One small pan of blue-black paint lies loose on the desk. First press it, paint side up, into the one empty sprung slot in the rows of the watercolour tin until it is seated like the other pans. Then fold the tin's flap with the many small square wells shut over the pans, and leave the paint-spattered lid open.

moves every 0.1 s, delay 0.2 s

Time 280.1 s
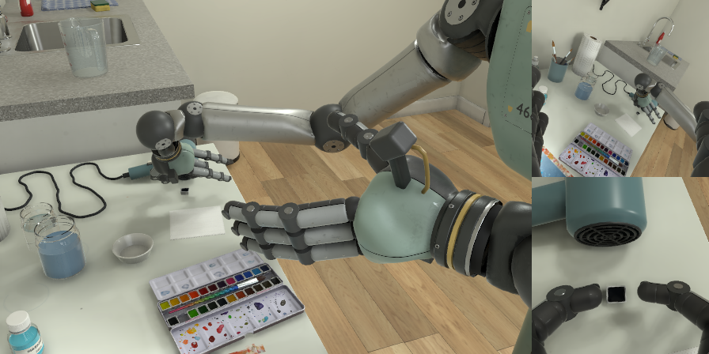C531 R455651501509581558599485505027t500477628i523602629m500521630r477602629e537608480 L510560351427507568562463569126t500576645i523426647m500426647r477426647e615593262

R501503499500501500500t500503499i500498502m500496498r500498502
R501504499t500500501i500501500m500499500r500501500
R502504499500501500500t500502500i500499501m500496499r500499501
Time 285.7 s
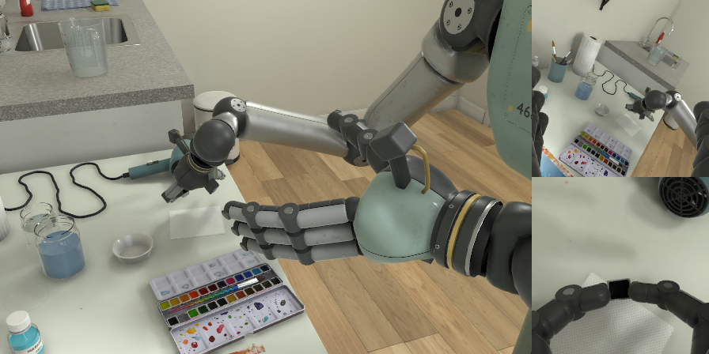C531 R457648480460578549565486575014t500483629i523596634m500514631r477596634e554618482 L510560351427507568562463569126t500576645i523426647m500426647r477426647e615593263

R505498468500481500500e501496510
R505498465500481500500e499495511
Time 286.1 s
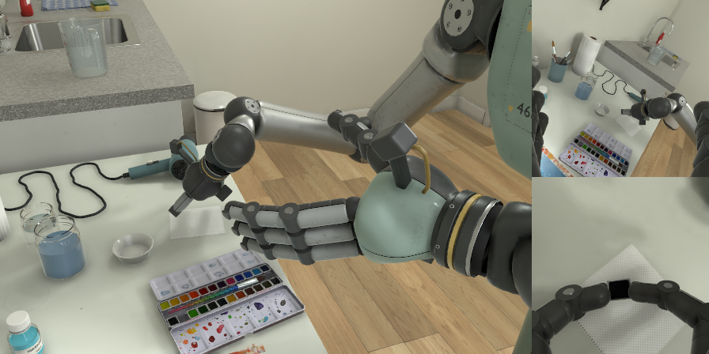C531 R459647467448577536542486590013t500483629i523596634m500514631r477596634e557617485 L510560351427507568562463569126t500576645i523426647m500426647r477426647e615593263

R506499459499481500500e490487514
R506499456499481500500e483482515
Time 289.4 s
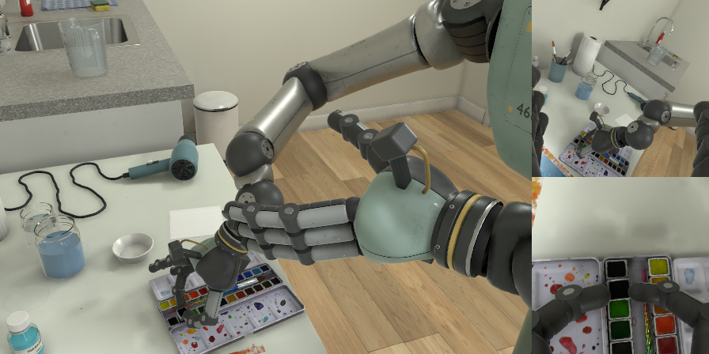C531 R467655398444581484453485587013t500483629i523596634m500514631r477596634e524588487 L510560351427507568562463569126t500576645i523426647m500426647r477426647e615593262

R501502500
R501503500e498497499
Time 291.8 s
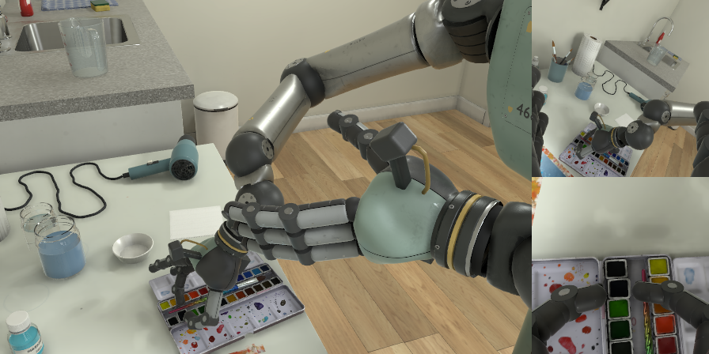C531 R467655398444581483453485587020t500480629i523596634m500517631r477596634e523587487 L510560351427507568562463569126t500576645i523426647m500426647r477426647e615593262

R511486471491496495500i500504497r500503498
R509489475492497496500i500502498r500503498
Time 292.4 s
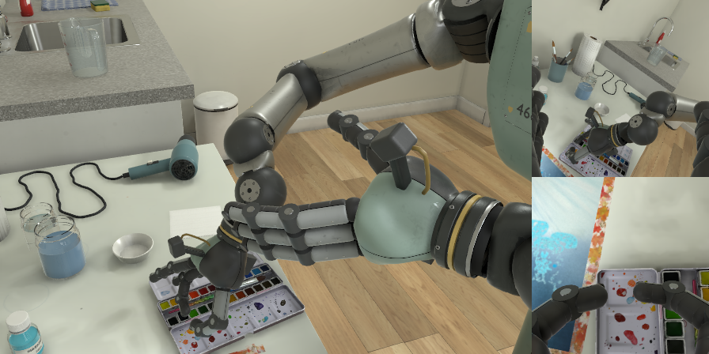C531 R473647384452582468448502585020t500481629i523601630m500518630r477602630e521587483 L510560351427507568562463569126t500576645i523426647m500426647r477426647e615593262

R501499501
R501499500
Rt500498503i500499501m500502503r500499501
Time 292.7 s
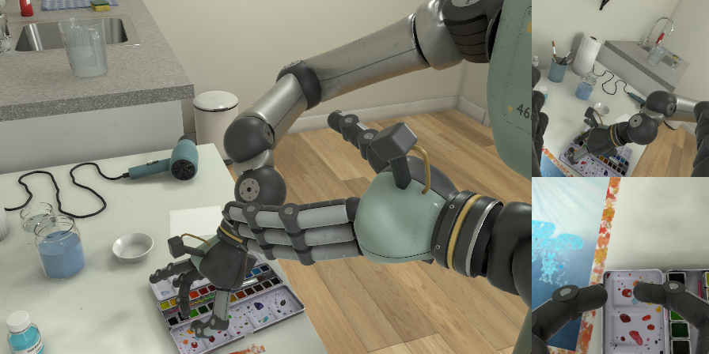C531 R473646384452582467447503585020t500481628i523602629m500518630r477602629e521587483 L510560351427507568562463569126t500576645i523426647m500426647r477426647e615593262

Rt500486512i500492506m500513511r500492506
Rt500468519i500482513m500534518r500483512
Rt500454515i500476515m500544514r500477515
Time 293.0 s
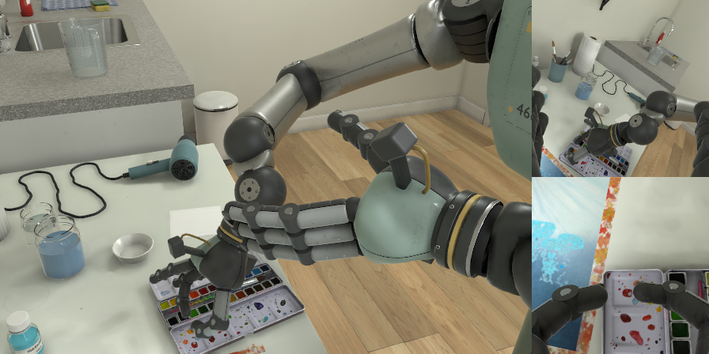C531 R473646384452582467447503585020t500480629i523602629m500518631r477602629e521587483 L510560351427507568562463569126t500576645i523426647m500426647r477426647e615593262

Rt500458507i500478512m500539506r500478512
Rt500469499i500486507
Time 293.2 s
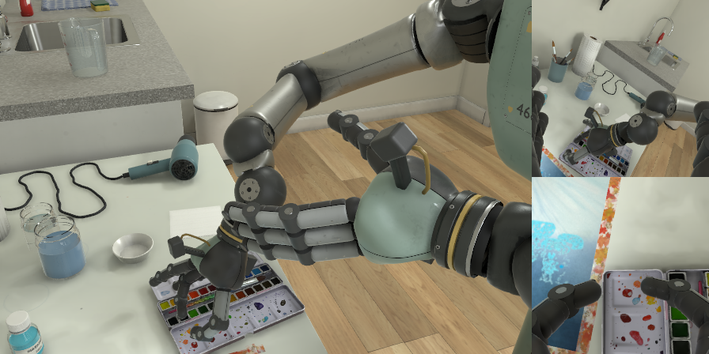C531 R473646384452582468447503585043t500470639i523596635m500530641r477596635e521587483 L510560351427507568562463569126t500576645i523426647m500426647r477426647e615593262

Rt500483497m500513498
Rm500508499
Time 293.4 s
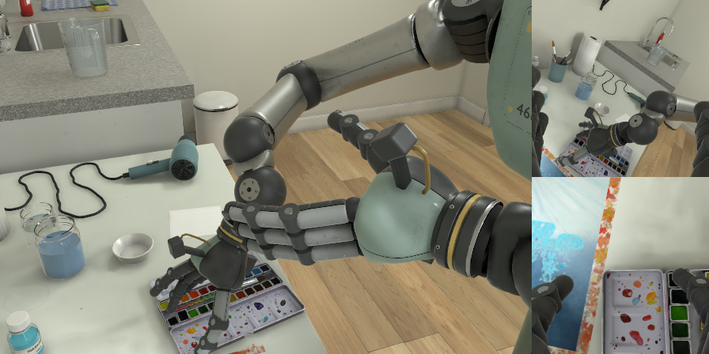C531 R473646384452582467447503585101t500441648i523581644m500560649r477582644e521587483 L510560351427507568562463569126t500576645i523426647m500426647r477426647e615593262

Rm500505499
R501501500
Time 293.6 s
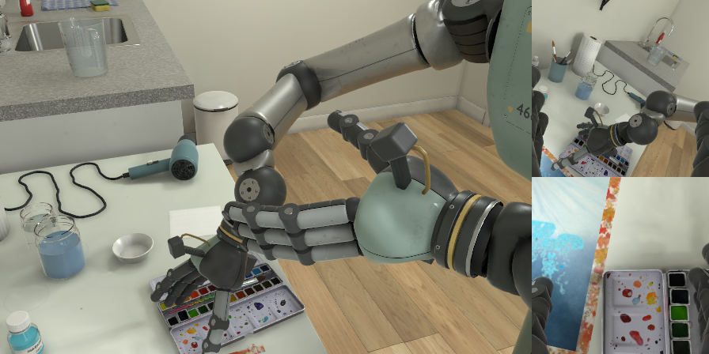C531 R473646384452582467447503585124t500428646i523575646m500569648r477575646e521587483 L510560351427507568562463569126t500576645i523426647m500426647r477426647e615593262

R501505500
R502507499
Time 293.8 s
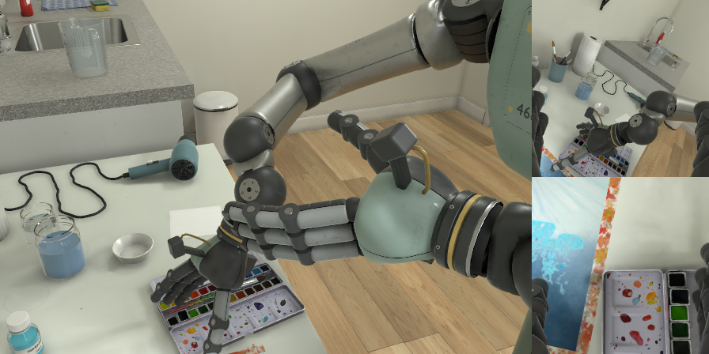C531 R473646384452582467447503585126t500425645i523574647m500574647r477574647e521587483 L510560351427507568562463569126t500576645i523426647m500426647r477426647e615593262

R503506497
R504505496
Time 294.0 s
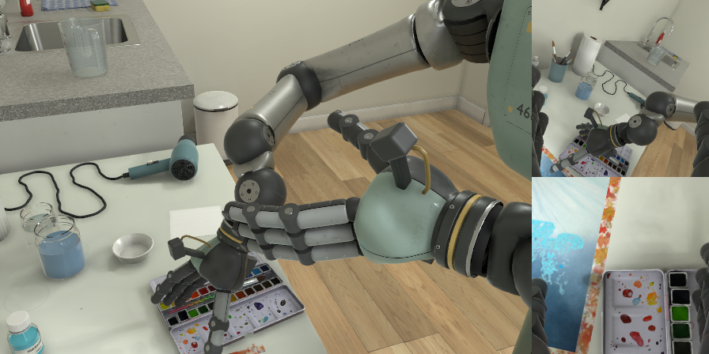C531 R473648384452582468447503585126t500424645i523574647m500574647r477574647e521587483 L510560351427507568562463569126t500576645i523426647m500426647r477426647e615593262

R504505496
R503506496
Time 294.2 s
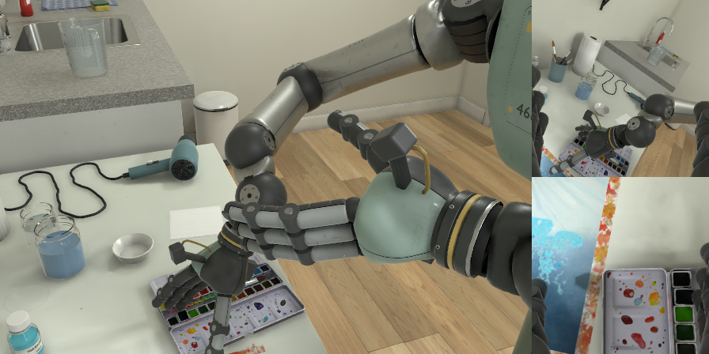C531 R473649383452582468447503585126t500424645i523574647m500574647r477574647e521588482 L510560351427507568562463569126t500576645i523426647m500426647r477426647e615593262

R503506495
R503506496
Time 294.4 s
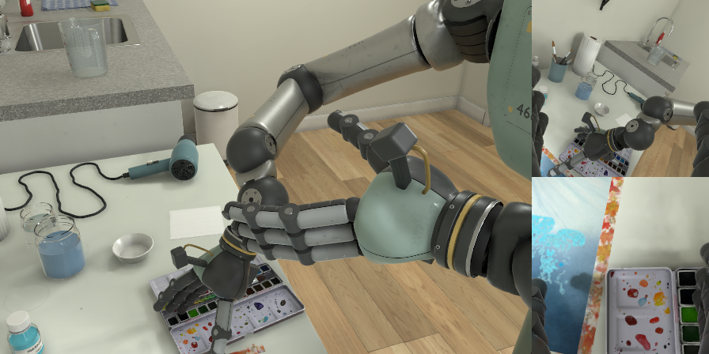C531 R474650382452582468447503585126t500424645i523574647m500574647r477575646e521588482 L510560351427507568562463569126t500576645i523426647m500426647r477426647e615593262

R503507497r500495502
R503507498r500492504
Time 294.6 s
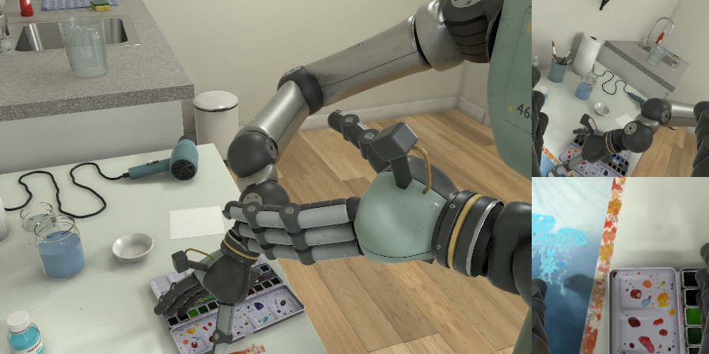C531 R474651381452582468447502585126t500424645i523574647m500574647r477578645e521589481 L510559351427506568562463569126t500576645i523426647m500426647r477426647e615593262

R503506499r500490504
Rr500488505
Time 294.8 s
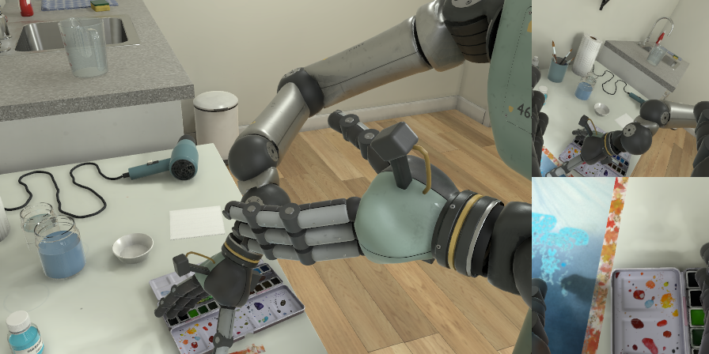C531 R474652381452582468447502585126t500424645i523574647m500574647r477580644e521590480 L510560351427506568562463569126t500576645i523426647m500426647r477426647e615593262

Rr500486506
Rr500485506
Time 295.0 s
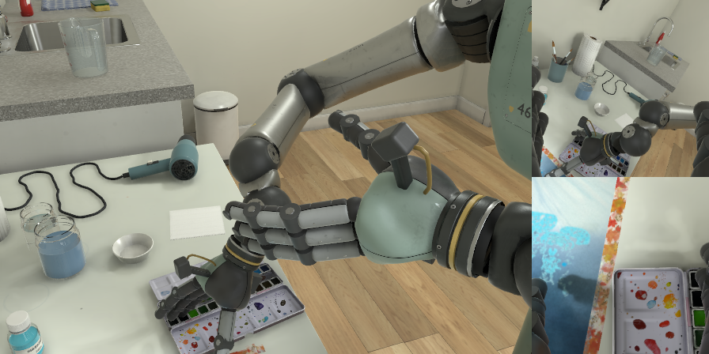C531 R475652380451582469447501585126t500424645i523574647m500574647r477582643e521590479 L511560351427506568562463569126t500576645i523426647m500426647r477426647e615593262

R501503503r500483507
R498500508r500482507
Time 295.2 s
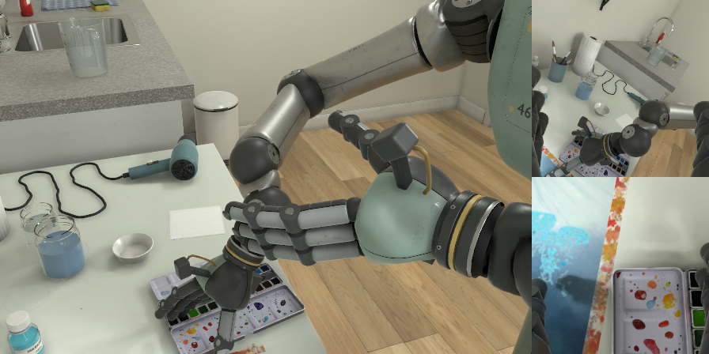C531 R475652380451582469447500585126t500424645i523574647m500574647r477581643e521590479 L510560351427506568562463569126t500576645i523426647m500426647r477426647e615593262

R497497510r500482506
R498495509r500485505
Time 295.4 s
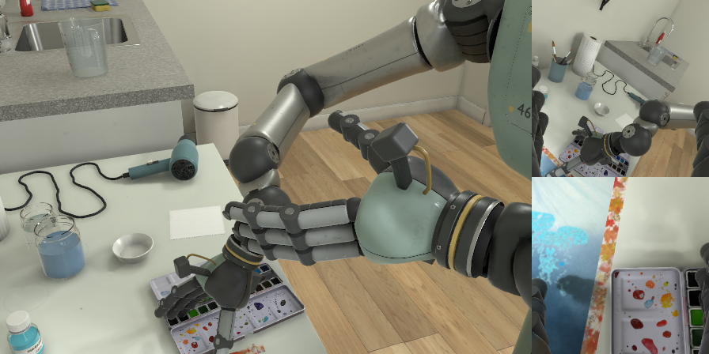C531 R474652381451582469447500585126t500424645i523574647m500574647r477578645e521590480 L510560351427506568562463569126t500576645i523426647m500426647r477426647e615593262

R499493507r500490503
R500491508r500495502
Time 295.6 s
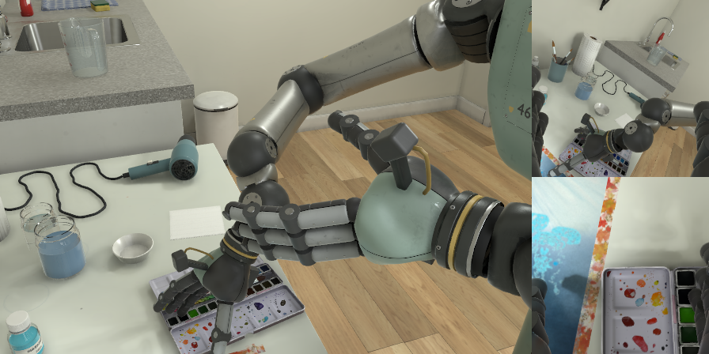C531 R473651383452582469447501585126t500424645i523574647m500574647r477569648e521589481 L510560351427506568562463569126t500576645i523426647m500426647r477426647e615593262

R502491517r500501500
R504493530501500500500r500509497
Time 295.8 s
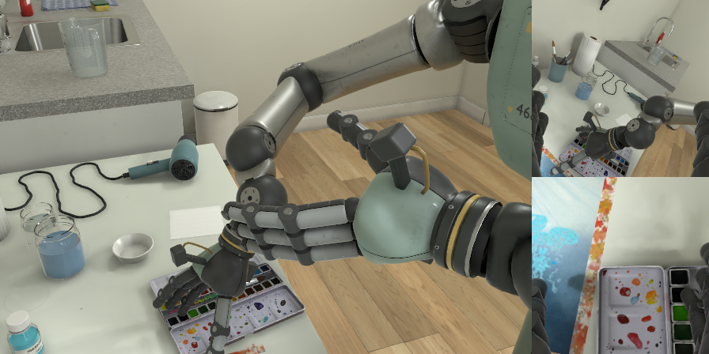C531 R473650385452582468447502585126t500424645i523574647m500574647r477563650e522588483 L510560351427507568562463569126t500576645i523426647m500426647r477426647e615593262

R505497541503500500500r500510497
R505500546504500500500r500509497
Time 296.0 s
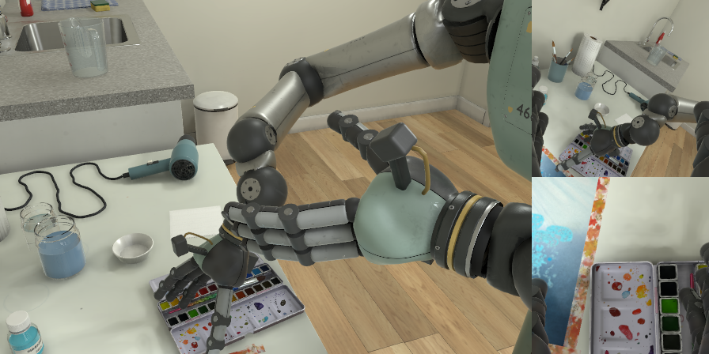C531 R474648389452582468447503585126t500424645i523574647m500574647r477564650e523586486 L510560351427506568562463569126t500576645i523426647m500426647r477426647e615593262

R505503547504500500500
R505504544504500500500
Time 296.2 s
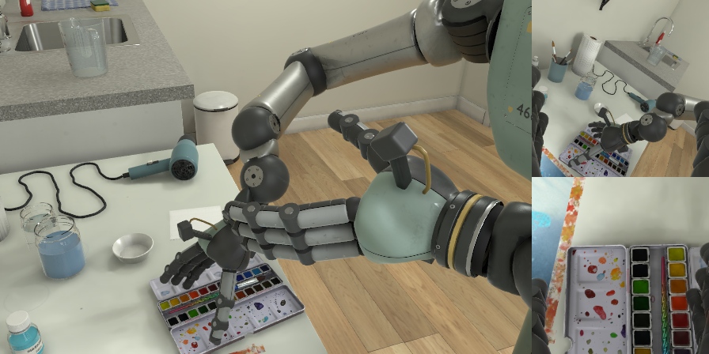C531 R475648399452583470447500585126t500424645i523574647m500574647r477570648e525583493 L510559351427506568562463569126t500576645i523426647m500426647r477426647e615593262

R504504534503500500500
R502503521
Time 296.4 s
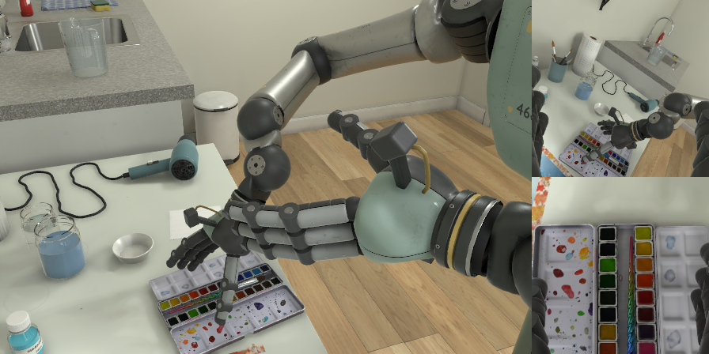C531 R475649409452583473447498585126t500425645i523574647m500574647r477573647e529580500 L510560351427507568562463569126t500576645i523426647m500426647r477426647e615593262

R501503511
hold
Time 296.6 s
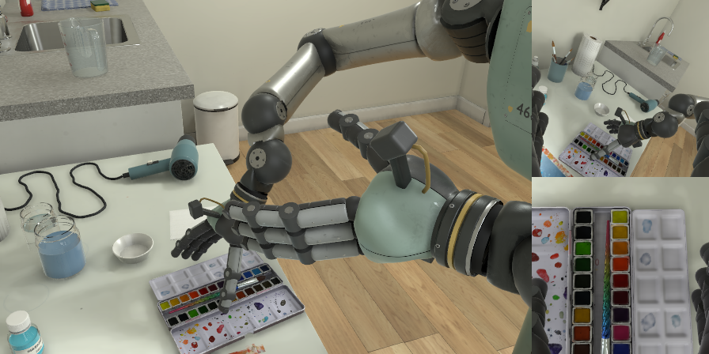C531 R476650416452584474447496585126t500424645i523574647m500574647r477574647e533577506 L510559351427507568562463569126t500576645i523426647m500426647r477426647e615593262

hold
R501499500
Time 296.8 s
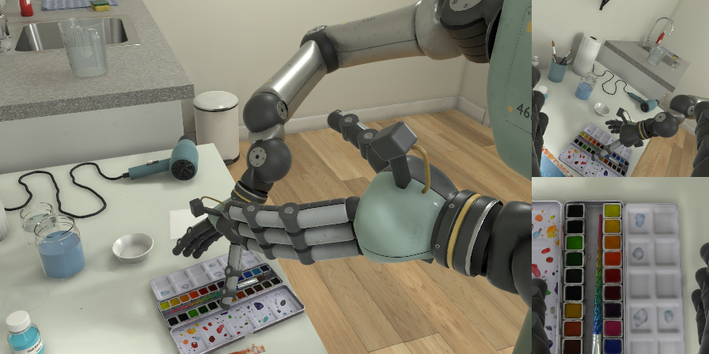C531 R476650417452584474447496585126t500424645i523574647m500574647r477574647e534576507 L510560351427507568562463569126t500576645i523426647m500426647r477426647e615593262

hold
R501500500
R501502500
R501504500
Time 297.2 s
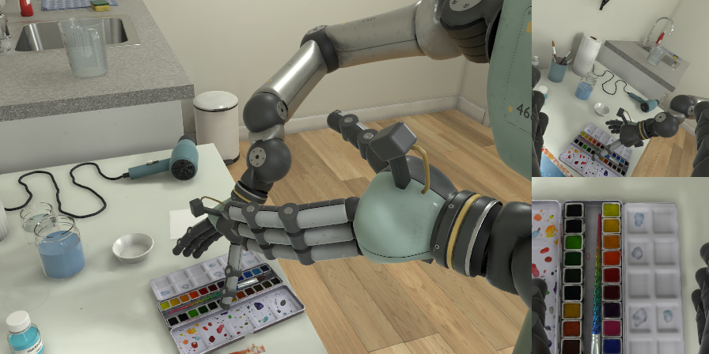C531 R476650417452584474447496585126t500424645i523574647m500574647r477574647e534576508 L510560351427507568562463569126t500576645i523426647m500426647r477426647e615593262

R501505500
R501505500
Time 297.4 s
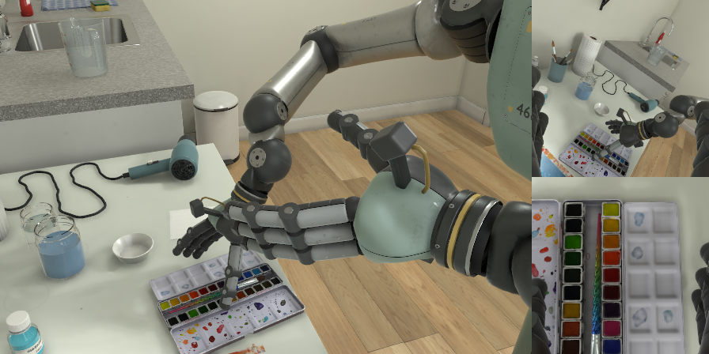C531 R476651417452584474447496585126t500424645i523574647m500574647r477574647e534576508 L510560351427507568562463569126t500576645i523426647m500426647r477426647e615593262

R501504500
R501503500
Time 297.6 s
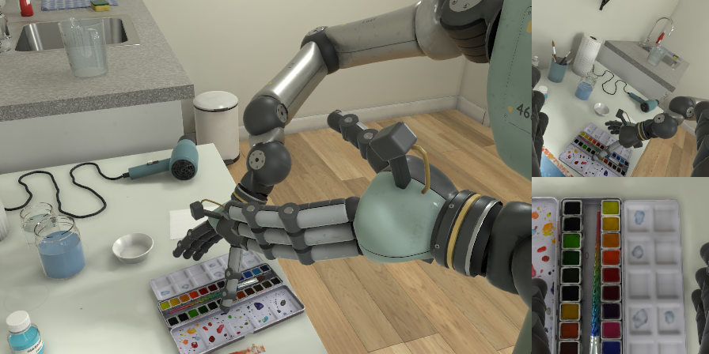C531 R476652417452584474447496585126t500424645i523574647m500574647r477574647e534576507 L510560351427507568562463569126t500576645i523426647m500426647r477426647e615593262

R501503500
R501503500
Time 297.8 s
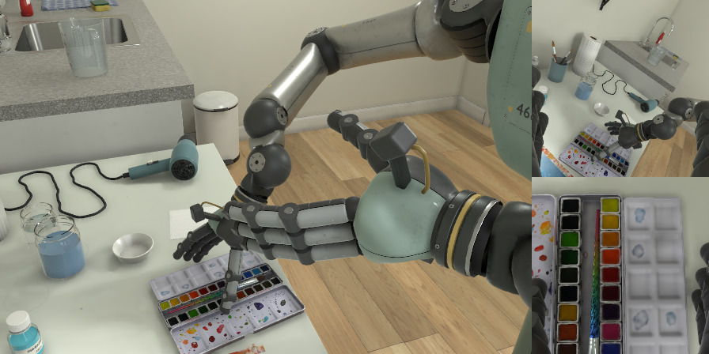C531 R476653417452584475447496585126t500424645i523574647m500574647r477574647e535577507 L510560351427507568562463569126t500576645i523426647m500426647r477426647e615593262

R501503500
R501502500
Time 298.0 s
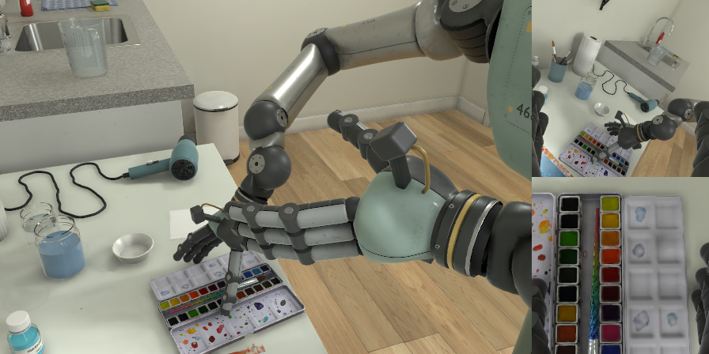C531 R476654417452584474447496585126t500424645i523574647m500574647r477574647e535577507 L510560351427507568562463569126t500576645i523426647m500426647r477426647e615593262

R501499500
hold
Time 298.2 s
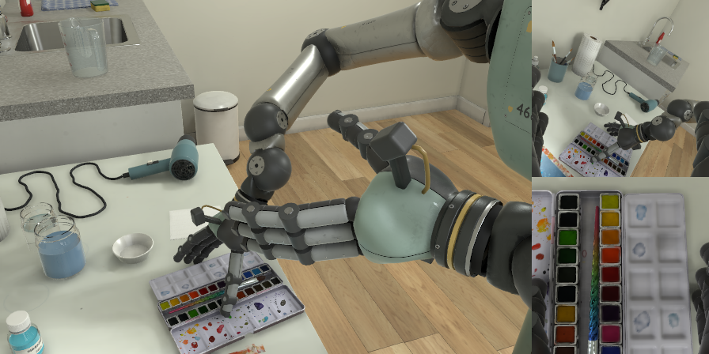C531 R476655417452584475447496585126t500424645i523574647m500574647r477574647e535577507 L510560351427507568562463569126t500576645i523426647m500426647r477426647e615593262

hold
hold
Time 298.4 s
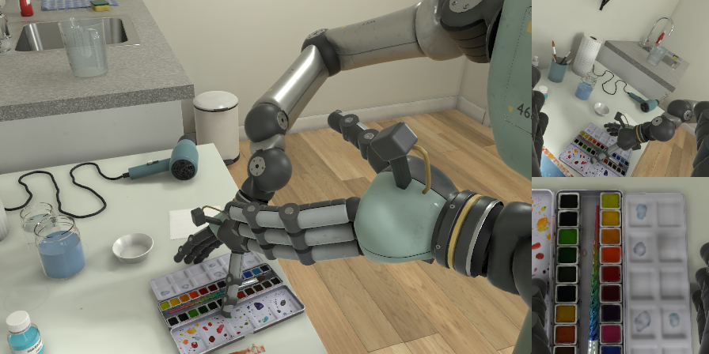C531 R476655417452584475447495585126t500424645i523574647m500574647r477574647e535578507 L510560351427507568562463569126t500576645i523426647m500426647r477426647e615593262

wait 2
Rt500501500i500499500m500499500r500499500
Rt500505500i500495500m500496500r500495500
R500500501m500495500
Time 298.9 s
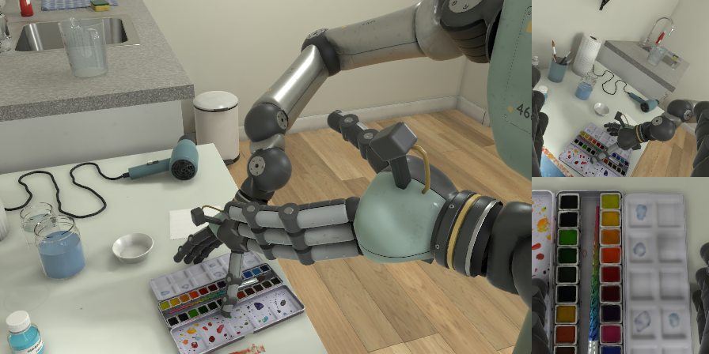C531 R476655417452584475447496585126t500425645i523574647m500574647r477574647e535577507 L510560351427507568562463569126t500576645i523426647m500426647r477426647e615593262

Rt500501500i500496500m500496500r500495500
R501500500t500498500i500496500m500496500r500494500
Ri500496500m500496500
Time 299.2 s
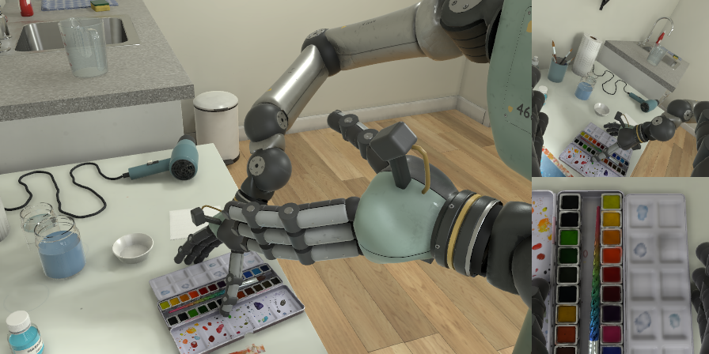C531 R476655417452584475447496585125t500427645i523570647m500570647r477572646e535577507 L510560351427507568562463569126t500576645i523426647m500426647r477426647e615593262

Rt500501501i500501500m500501500r500498501
Rt500506501i500501500m500501500r500497501
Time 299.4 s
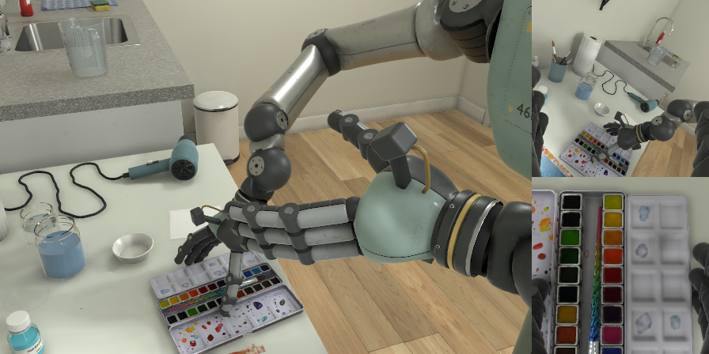C531 R476655417452584475448495585123t500426645i523566647m500566647r477570646e535577507 L510560351427507568562463569126t500576645i523426647m500426647r477426647e615593262

Rt500509503i500499501m500499501r500495503
Rt500510502i500496501m500496501r500493502
Rt500508502r500492503
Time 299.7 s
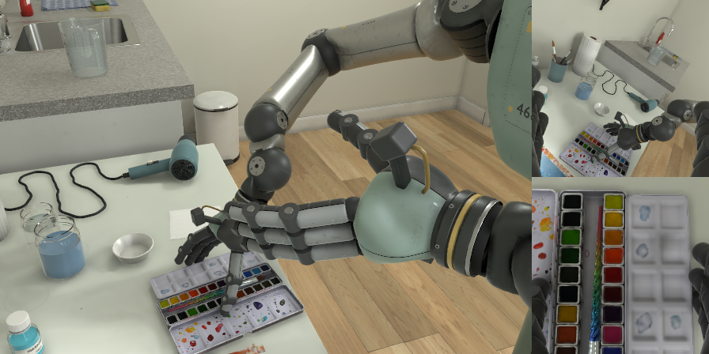C531 R476655417452584475447495585122t500428646i523568647m500568647r477571646e535577507 L510560351427507568562463569126t500576645i523426647m500426647r477426647e615593262

Rt500508502r500491503
Rr500490503
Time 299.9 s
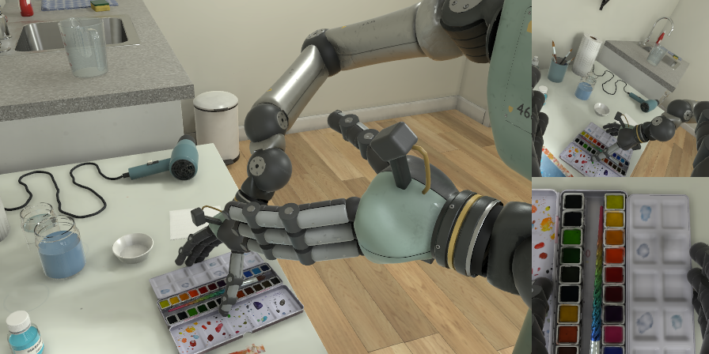C531 R476655417452584475447495585119t500430646i523565648m500566647r477571646e535578507 L510560351427507568562463569126t500576645i523426647m500426647r477426647e615593262

R500500501500500500500i500498500
hold
R501499500502500501500
R501497500504500502500
R501494499507500504500t500508502m500497500
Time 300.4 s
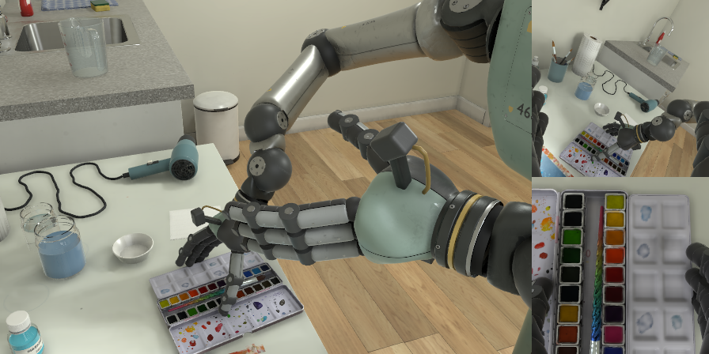C531 R476655417452584475447495585118t500430646i523563648m500565648r477571646e535578507 L510560351427507568562463569126t500576645i523426647m500426647r477426647e615593262

R502493498509500505500
R502492498510500506500
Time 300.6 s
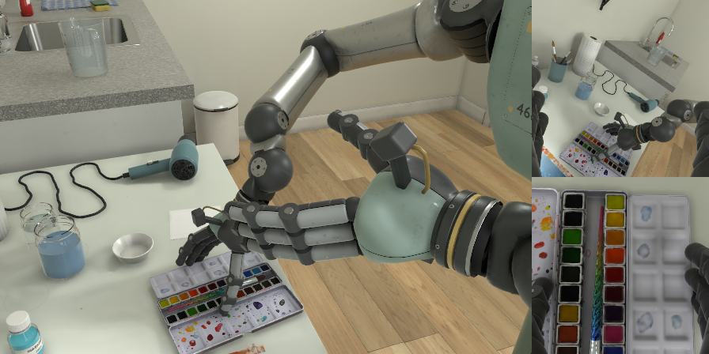C531 R476654417451584477447492585117t500430646i523562648m500564648r477571646e534578506 L510560351427507568562463569126t500576645i523426647m500426647r477426647e615593262

R502492498510500506500
R502493498510500505500
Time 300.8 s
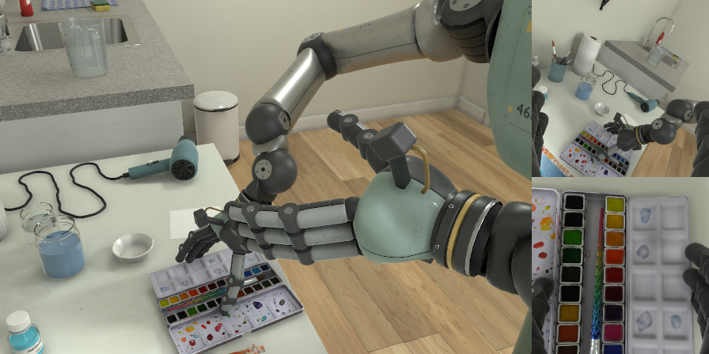C531 R476653417448584483448485584114t500430646i523562648m500562648r477571646e532579504 L510560351427507568562463569126t500576645i523426647m500426647r477426647e615593262

R502493497510501505500t500508501i500499500m500499500r500491501
R503491494503501502500
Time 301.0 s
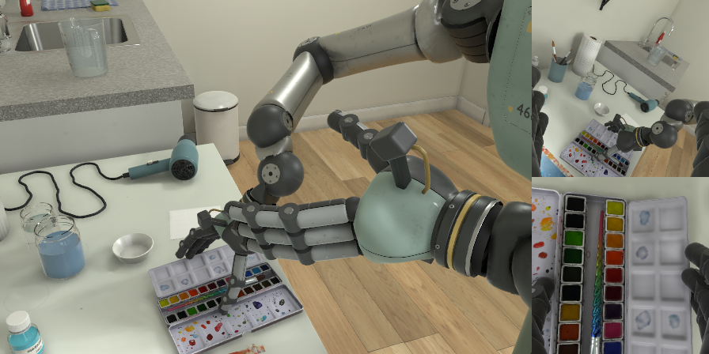C531 R477651416444582489449476582113t500431646i523562648m500562648r477569647e530580500 L510560351427507568562463569126t500576645i523426647m500426647r477426647e615593262

R504487490493502498500t500507501i500498500m500499500
R504486491488503494500t500506501i500498500m500498500r500495501
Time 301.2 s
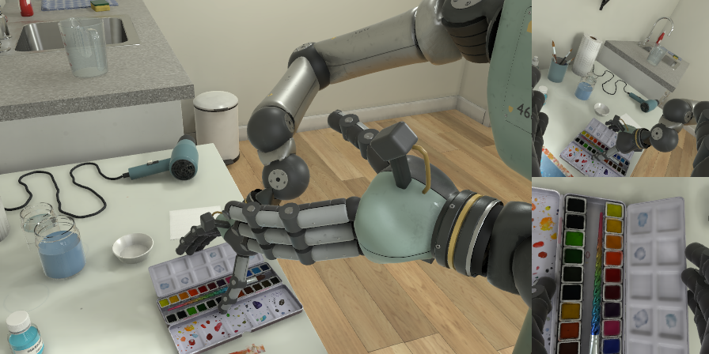C531 R477650416441581494450469581111t500433647i523562648m500561648r477567647e526582495 L510560351427507568562463569126t500576645i523426647m500426647r477426647e615593262

R504485493487502492500t500496498i500503499m500504499r500502499
R503488494488501493500r500503499
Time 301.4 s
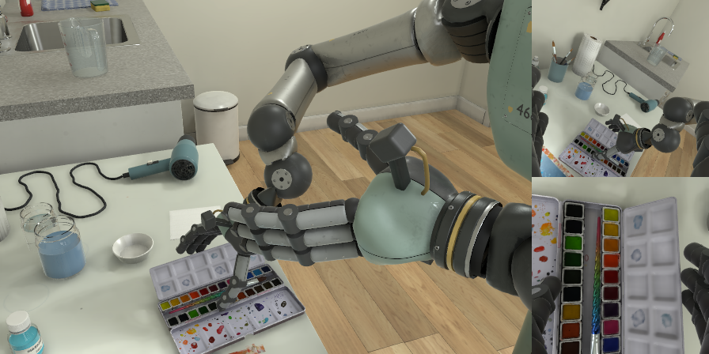C531 R477647414442581492450473583105t500438647i523561648m500561648r477562647e526582495 L510560351427507568562463569126t500576645i523426647m500426647r477426647e615593262

R502493496m500505499
Rm500502499
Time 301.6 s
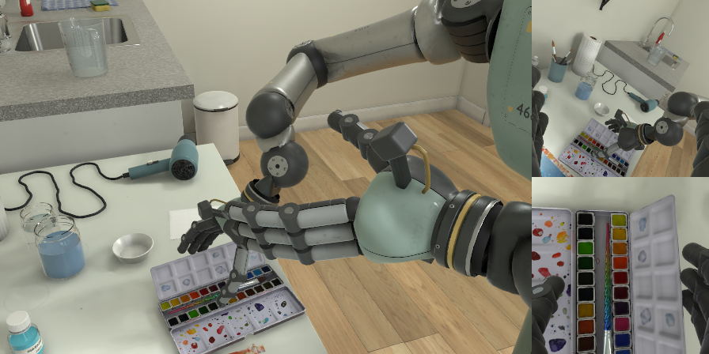C531 R478644412447583485451484586104t500440647i523561648m500561648r477562647e527580497 L510560351427507568562463569126t500576645i523426647m500426647r477426647e615593262

hold
hold
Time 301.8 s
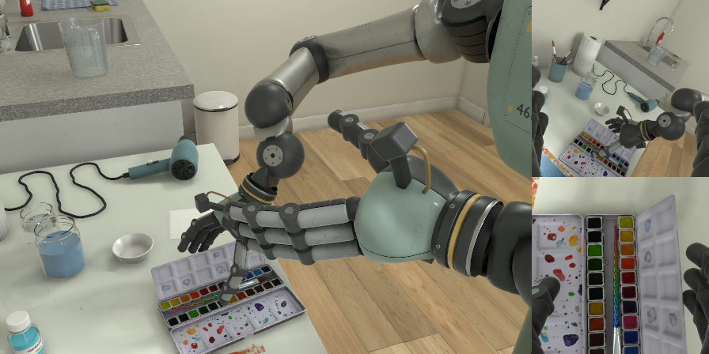C531 R479643411449584480451490586111t500435646i523563647m500564647r477564647e528579499 L510560351427507568562463569126t500576645i523426647m500426647r477426647e615593262

R501498499499500500500
R502496498498501499500
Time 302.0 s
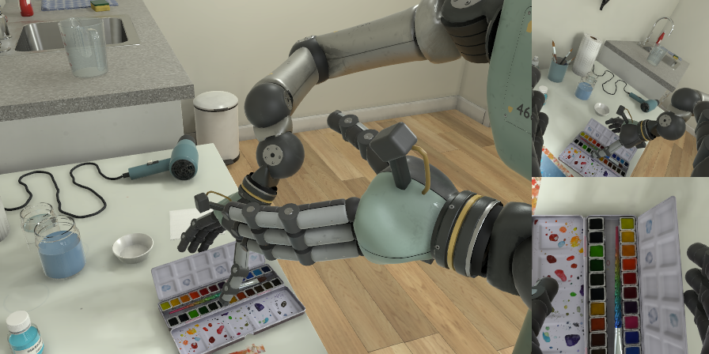C531 R479643411449584480451490586113t500435645i523564647m500565646r477565646e528579499 L510560351427507568562463569126t500576645i523426647m500426647r477426647e615593262

R503494496497502498500r500499500
R503493495496502498500
